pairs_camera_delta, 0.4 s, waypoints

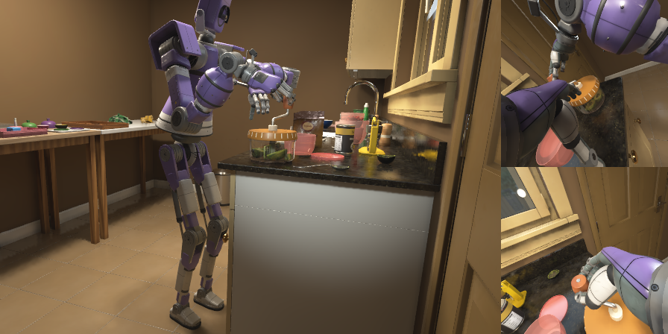R 123 -224 1101, 63 58 52, 51 19 -84, 26, tips 16 26 124, 25 67 125, 6 66 125, -10 43 56. L 19 -198 1280, 1 100 -1, -23 1 97, 96, tips 15 26 115, 21 -119 116, 4 -120 117, -13 -120 114. Base. Camera 1099, 4 -98 -19

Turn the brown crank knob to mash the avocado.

R: position x=+4 y=+1 z=+1 rotation rx=-0.2 ry=+0.1 rz=-0.2 grip=-15 thumb thumb_x=+4 thumb_y=+40 thumb_z=-18 index index_x=-4 index_y=-20 index_z=-7 middle middle_x=-1 middle_y=-22 middle_z=-10 ring ring_x=+0 ring_y=+0 ring_z=+0 | L: position x=+0 y=+0 z=+0 rotation rx=+0.0 ry=+0.0 rz=+0.1 thumb thumb_x=+0 thumb_y=+0 thumb_z=+0 index index_x=+0 index_y=+1 index_z=+0 middle middle_x=+0 middle_y=+1 middle_z=+0 ring ring_x=+0 ring_y=+0 ring_z=+0 | base forward=+0 left=+0 turn_left=+0.0
